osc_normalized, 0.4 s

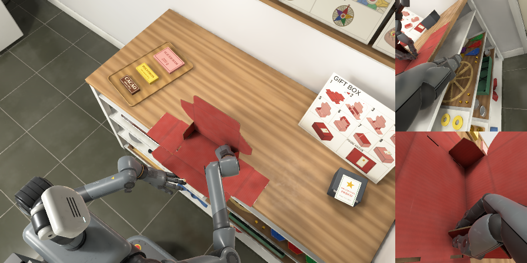R 657 -113 841, 25 -16 -95, 52 85 0, 0, tips 17 37 123, 24 50 124, 6 51 123, -13 51 120. L 404 64 781, 5 -7 -100, -54 84 -9, 28, tips 58 -103 74, 33 -143 96, 6 -153 101, -22 -144 98. Base. Camera 107 -406 2245, 37 30 -88, 59 -81 -3

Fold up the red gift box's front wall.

[0.000, 0.000, 0.000, 0.000, 0.000, 0.000, 1.00, 0.000, 0.000, 0.000, 0.000, 0.000, 0.000, 0.000, 0.000, 0.000, 0.000, 0.000, 0.000, 0.197, 0.070, 0.399, 0.163, 0.090, -0.276, 0.41, 0.000, 0.000, 0.000, 0.000, 0.000, 0.000, 0.000, 0.000, 0.000, 0.001, 0.004, 0.006, 0.000, 0.000, 0.000]
